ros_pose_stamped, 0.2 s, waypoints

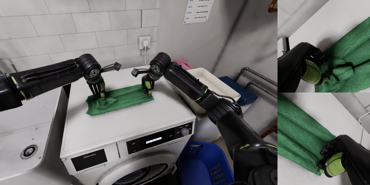R 547 -223 876, -18 -1 -98, 98 4 -18, 25, tips 15 27 124, 21 67 125, 4 67 126, -12 67 121, -27 69 109. L 585 8 893, -17 -1 -99, -99 -1 17, 28, tips 15 -25 124, 21 -68 126, 4 -68 125, -13 -69 122, -28 -70 110. Base. Head -18 42. Camera 103 -27 1316, 71 -23 -67, -31 -95 0
right_pose: {position: {x: 0.5470, y: -0.2225, z: 0.8759}, orientation: {x: -0.690, y: -0.718, z: 0.067, w: 0.063}}
right_gripper: {position: 0.0246}
right_thumb: {thumb_x: 0.0153, thumb_y: 0.0271, thumb_z: 0.1243}
right_index: {index_x: 0.0207, index_y: 0.0666, index_z: 0.1252}
right_middle: {middle_x: 0.0039, middle_y: 0.0668, middle_z: 0.1255}
right_ring: {ring_x: -0.0123, ring_y: 0.0671, ring_z: 0.1214}
right_little: {little_x: -0.0272, little_y: 0.0689, little_z: 0.1092}
left_pose: {position: {x: 0.5846, y: 0.0076, z: 0.8930}, orientation: {x: 0.709, y: -0.700, z: -0.057, w: 0.063}}
left_gripper: {position: 0.0278}
left_thumb: {thumb_x: 0.0152, thumb_y: -0.0255, thumb_z: 0.1243}
left_index: {index_x: 0.0210, index_y: -0.0683, index_z: 0.1257}
left_middle: {middle_x: 0.0039, middle_y: -0.0682, middle_z: 0.1251}
left_ring: {ring_x: -0.0127, ring_y: -0.0689, ring_z: 0.1216}
left_little: {little_x: -0.0277, little_y: -0.0704, little_z: 0.1096}
base: {forward: 0.0000, left: 0.0000, turn_left: 0.000}
head: {pan: -0.315, tilt: 0.732}

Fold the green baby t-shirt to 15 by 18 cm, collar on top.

right_pose: {position: {x: 0.5598, y: -0.2220, z: 0.8751}, orientation: {x: -0.691, y: -0.718, z: 0.056, w: 0.051}}
right_gripper: {position: 0.0256}
right_thumb: {thumb_x: 0.0153, thumb_y: 0.0265, thumb_z: 0.1244}
right_index: {index_x: 0.0206, index_y: 0.0664, index_z: 0.1254}
right_middle: {middle_x: 0.0039, middle_y: 0.0672, middle_z: 0.1255}
right_ring: {ring_x: -0.0123, ring_y: 0.0668, ring_z: 0.1213}
right_little: {little_x: -0.0272, little_y: 0.0691, little_z: 0.1092}
left_pose: {position: {x: 0.5975, y: 0.0086, z: 0.8922}, orientation: {x: 0.710, y: -0.701, z: -0.046, w: 0.052}}
left_gripper: {position: 0.0289}
left_thumb: {thumb_x: 0.0152, thumb_y: -0.0247, thumb_z: 0.1243}
left_middle: {middle_x: 0.0039, middle_y: -0.0692, middle_z: 0.1251}
left_ring: {ring_x: -0.0126, ring_y: -0.0690, ring_z: 0.1215}
left_little: {little_x: -0.0277, little_y: -0.0715, little_z: 0.1096}
base: {forward: -0.0001, left: 0.0000, turn_left: 0.000}
